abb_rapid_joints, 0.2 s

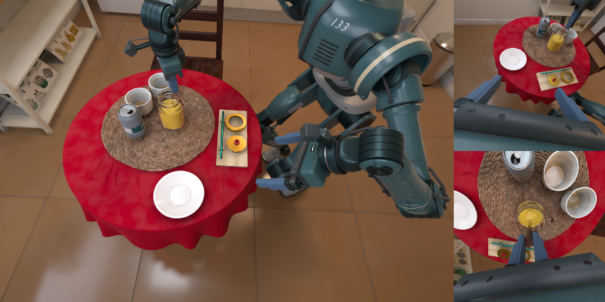R joints 102 4 -95 50 -77 95 45, 569 -25 185, -3 0 -100, 4 -100 0, 16. L joints 22 63 14 117 -85 91 -15, 427 328 247, 50 -50 -71, -71 -70 0, 110. Torso joints 260. Base. Camera 637 530 706, -23 -48 -85, -94 35 5
T_ROB_R: MoveAbsJ [101.6,3.7,-94.8,50.3,-77.2,95.3,44.5], vmax, fine, tool0;
T_ROB_R: g_MoveTo 16.0;
T_ROB_L: MoveAbsJ [22.0,63.5,14.1,116.9,-84.9,90.6,-14.6], vmax, fine, tool0;
T_ROB_L: g_MoveTo 110.0;
Set_torso [260.4];
Set_base [0.0,0.0,0.0];

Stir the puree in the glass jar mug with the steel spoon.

T_ROB_R: MoveAbsJ [101.4,-1.6,-94.8,39.7,-77.5,96.6,39.5], vmax, fine, tool0;
T_ROB_R: g_MoveTo 7.9;
Set_base [0.0,0.2,0.0];
